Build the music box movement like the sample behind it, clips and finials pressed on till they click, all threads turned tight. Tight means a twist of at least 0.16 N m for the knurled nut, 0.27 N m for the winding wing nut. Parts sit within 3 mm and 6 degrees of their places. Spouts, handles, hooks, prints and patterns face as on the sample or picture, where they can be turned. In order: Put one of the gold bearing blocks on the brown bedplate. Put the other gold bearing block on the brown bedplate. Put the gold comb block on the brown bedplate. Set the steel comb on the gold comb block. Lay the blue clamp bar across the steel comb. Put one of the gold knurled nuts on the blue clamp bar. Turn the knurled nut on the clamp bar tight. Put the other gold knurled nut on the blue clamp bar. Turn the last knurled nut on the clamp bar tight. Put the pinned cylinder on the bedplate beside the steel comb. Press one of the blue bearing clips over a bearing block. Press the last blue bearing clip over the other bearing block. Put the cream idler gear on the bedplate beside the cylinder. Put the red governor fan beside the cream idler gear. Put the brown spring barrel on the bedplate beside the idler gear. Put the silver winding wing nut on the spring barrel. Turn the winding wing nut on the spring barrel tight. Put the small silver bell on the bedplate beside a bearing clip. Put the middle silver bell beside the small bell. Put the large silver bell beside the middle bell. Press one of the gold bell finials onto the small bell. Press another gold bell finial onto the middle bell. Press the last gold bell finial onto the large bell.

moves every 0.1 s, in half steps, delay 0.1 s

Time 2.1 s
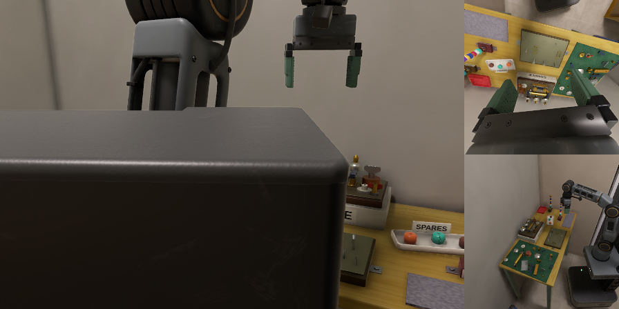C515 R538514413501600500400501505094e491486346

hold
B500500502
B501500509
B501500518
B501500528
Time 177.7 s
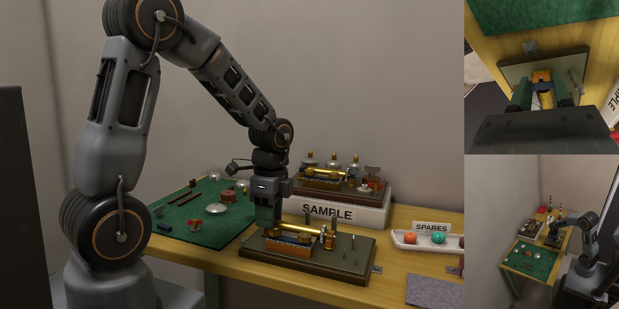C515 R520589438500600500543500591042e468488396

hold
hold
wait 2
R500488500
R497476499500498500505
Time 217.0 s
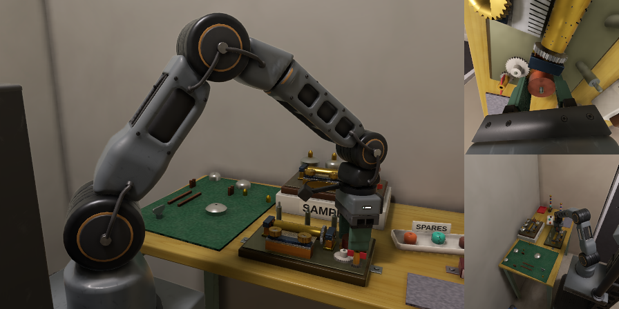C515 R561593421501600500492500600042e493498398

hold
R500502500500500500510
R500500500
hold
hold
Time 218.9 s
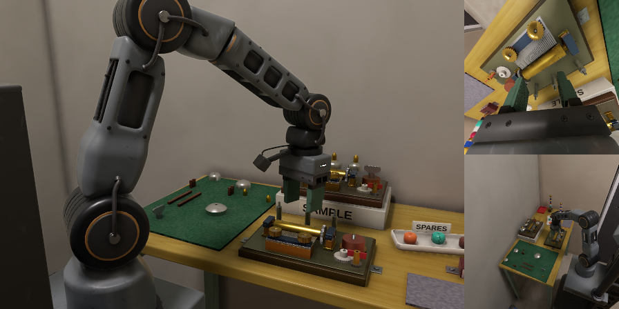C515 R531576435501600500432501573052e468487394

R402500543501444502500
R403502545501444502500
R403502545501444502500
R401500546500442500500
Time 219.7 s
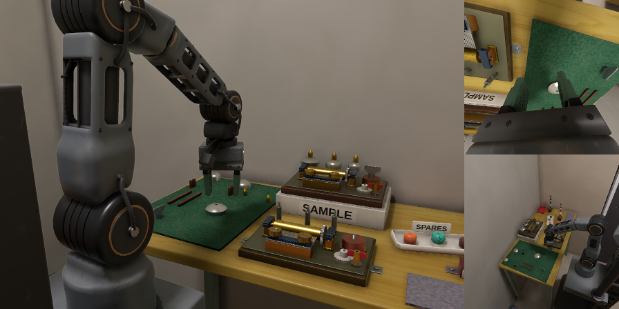C515 R489576453501600500400501496052e454485388

R403502545500444500500
R403502545501444502500
R401502546501442502500
R404512546501442502500
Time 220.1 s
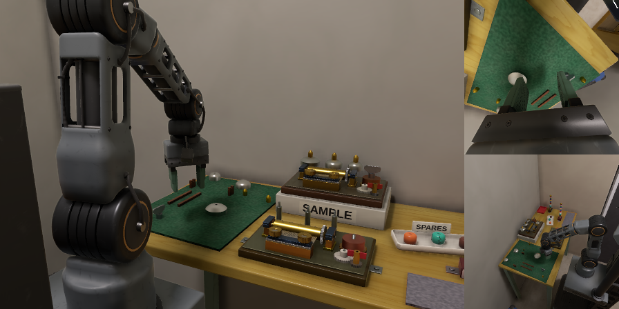C515 R468577462501600500411501455052e453485390

R412526541501444502500
R434548530501444502500
R462562519501446502500
R485554510500458500500
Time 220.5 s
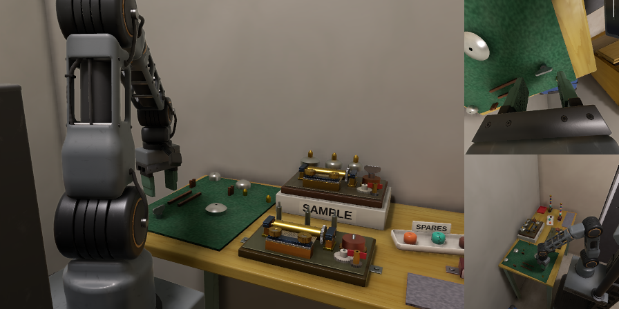C515 R453586469501600501436501423052e451486399

R495534503500474500500
R500516500501488502500
R500506500
hold
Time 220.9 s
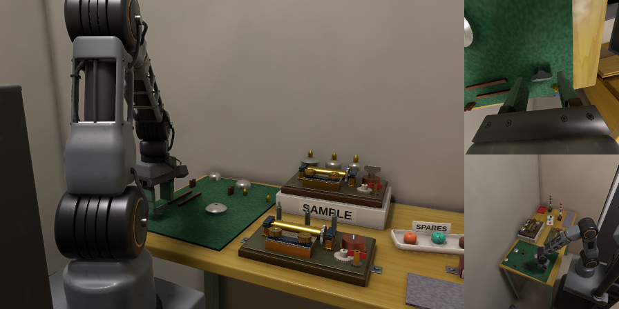C515 R453590469500600501446501416052e451487403

hold
R500504500
R500510500
R500518500
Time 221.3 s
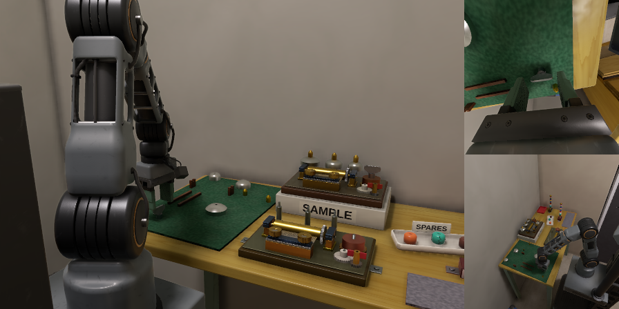C515 R453591469500600501446501416052e451487403

R500524500
R502520499
R502514499
R500506500
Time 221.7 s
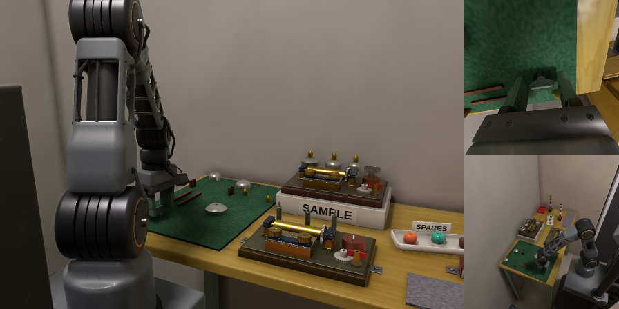C515 R453595469500600501446501416052e452488406

hold
hold
R500500500499500498481
hold
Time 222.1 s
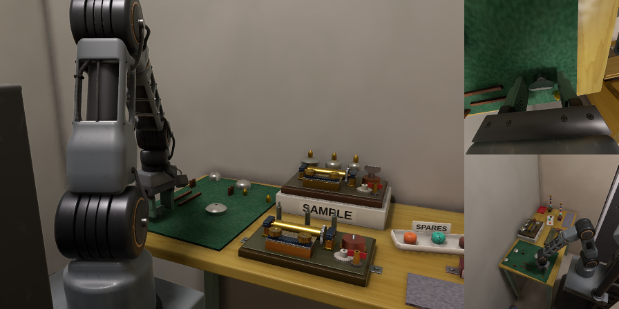C515 R453596469500600501446501416052e451488407

hold
hold
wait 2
R500498500500500500492
R500488500
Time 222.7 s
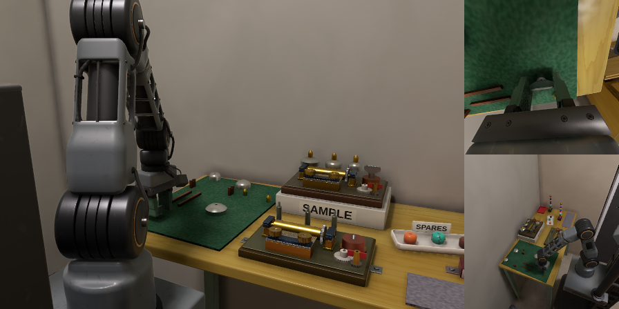C515 R453596469501600501446501416039e451488407

R502472499
R503448498501498502500
R511432495500494500500
R539430483500490500500
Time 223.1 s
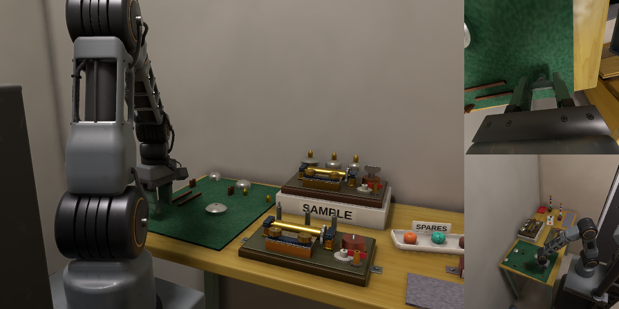C515 R453588469500600501447501415039e452486399

R569440471498486501500
R589466461498484501500
R598488457499484498500
R602500452499484498500
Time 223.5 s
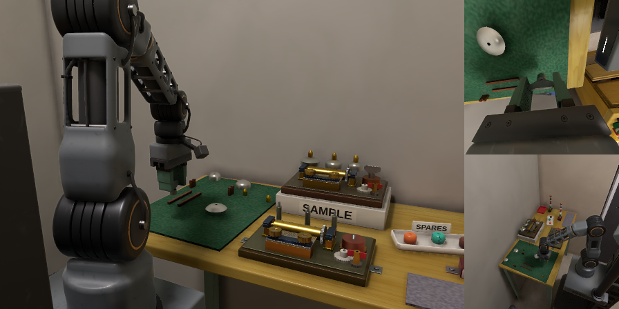C515 R468577462500600501456501410039e453485390

R604502451499484498500
R603502454499484498500
R603502454499484498500
R605502453500482500500
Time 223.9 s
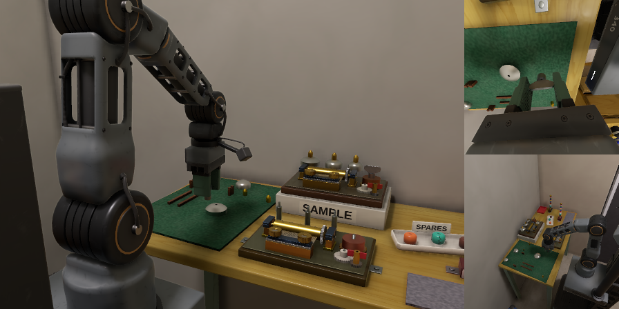C515 R491577452500600501467501406039e455485389

R603502454500484500500
R603502454499484498500
R605502453499484498500
R604502456499484498500
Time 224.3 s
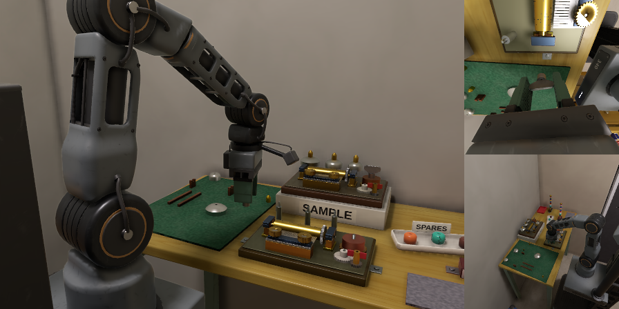C515 R513577442500600501479500402039e461486392

R604502456499484498500
R605502453499482498500
R603502454499482498500
R603502454501484497500
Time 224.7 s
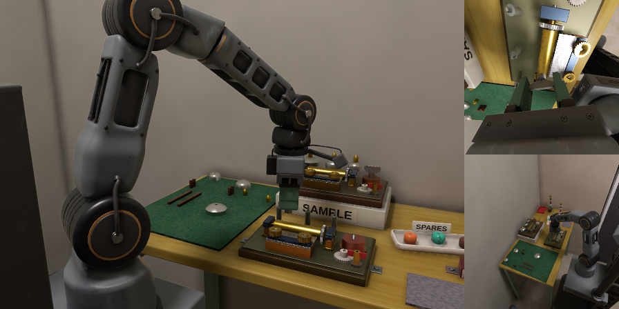C515 R535577432500600500491500400039e472489395

R603504457501484497500
R592508459499484498500
R579514464500484500500
R553520479500488500500
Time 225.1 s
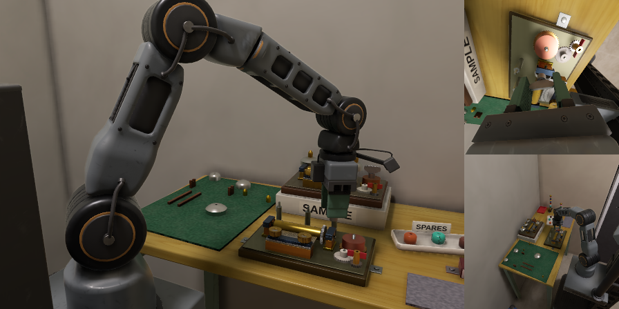C515 R556578424500600500503500400039e485494396

R527522490499492498500
R510514496
R502504499
hold
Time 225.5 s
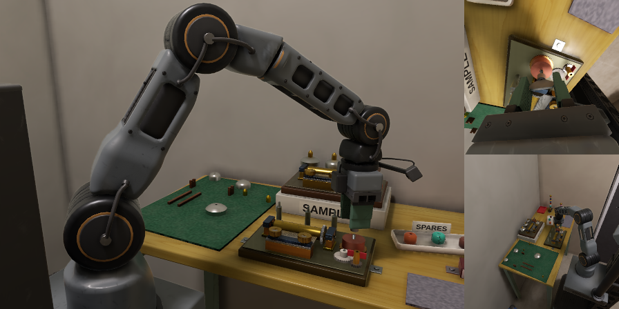C515 R561581421501600500508500400039e488495396

hold
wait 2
R500504500
R498508501
R498510501
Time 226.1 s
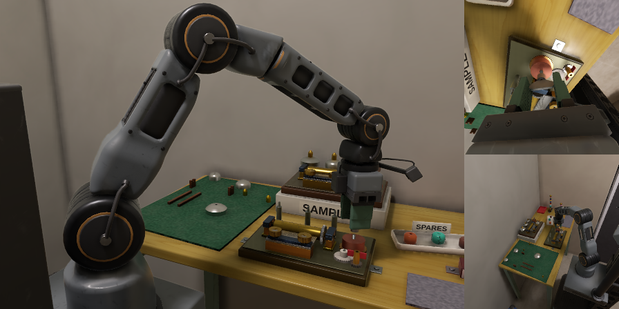C515 R561582421501600500508500400039e489495396

R500510500
R500508500
R500508500
R500508500
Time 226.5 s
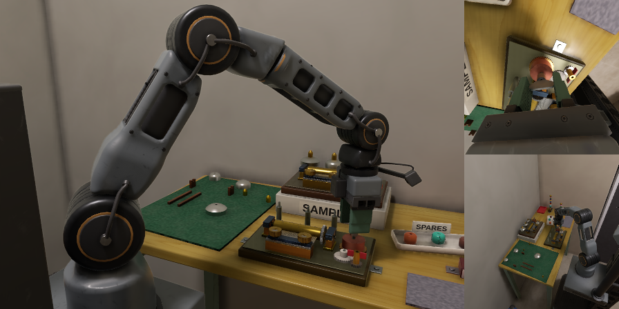C515 R561584421501600500508500400039e489496396

R500508500
hold
hold
R498504501500546500500
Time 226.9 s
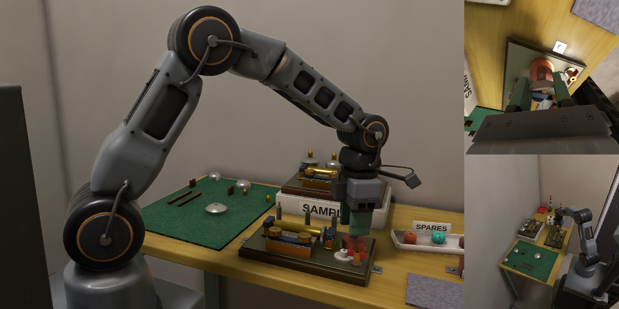C515 R561585421501600500508500400039e490496396

R498504501500592500500
R500504500500612500500
R500504500500612500500
R500504500500612500500
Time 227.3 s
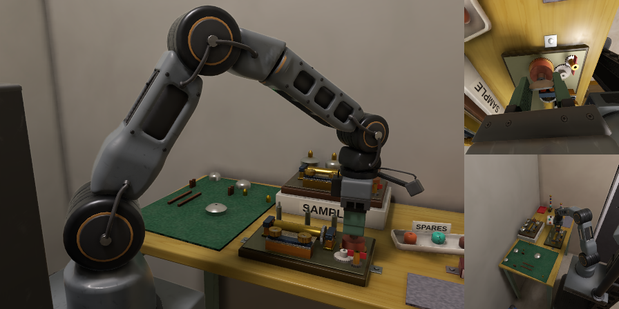C515 R561585422501600500447501415039e490496396

R499504498500612500500
R499504498500614500500
R497504499500614500500
R497504499500614500500
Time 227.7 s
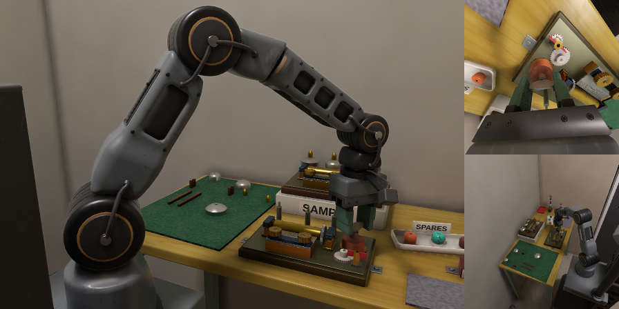C515 R561585422501600500402501482039e490496397

R497504499500612500500
R497504499500612500500
R496504498500612500500
R496502498500614500500
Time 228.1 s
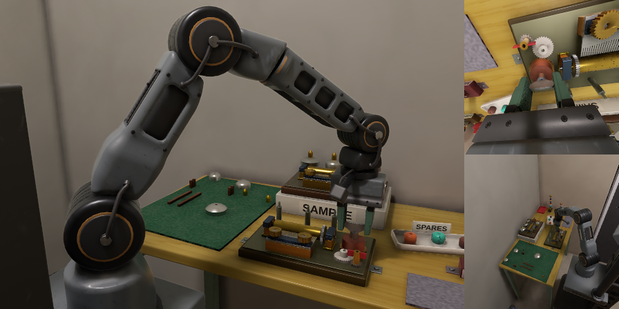C515 R561585422501600500420501560039e490496397

R494502499500614500500
R494502499500614500500
R496502500501612502500
R496502500501614502500
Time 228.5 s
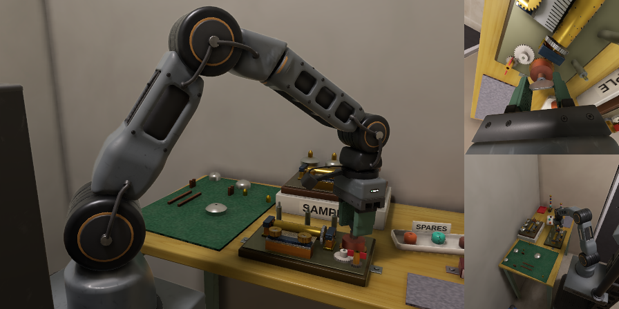C515 R561585421501600500491500600039e490496396

R496502500500614500500
R496502500500614500500
R496502500500614500500
R496502500500614500500
